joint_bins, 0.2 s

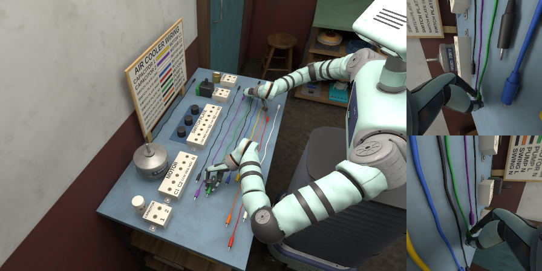R joints 37 50 -42 116 44 -129 81, 498 -327 779, -2 -70 -71, 100 -3 0, 0, tips 9 29 105, 13 47 106, 6 37 53. L joints 58 50 -66 112 58 -133 99, 516 264 779, 2 70 -71, -100 2 0, 0, tips 13 -31 104, 13 -50 107, 6 -37 53. Torso joints 179. Base. Camera 362 707 1581, 25 -63 -74, -94 -35 -2

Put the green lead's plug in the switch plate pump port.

129 134 139 138 145 132 127 0 128 123 130 127 132 130 128 128 128 129 136 138 140 139 136 125 0 128 132 130 128 124 130 128 127 127 128 128 128 128
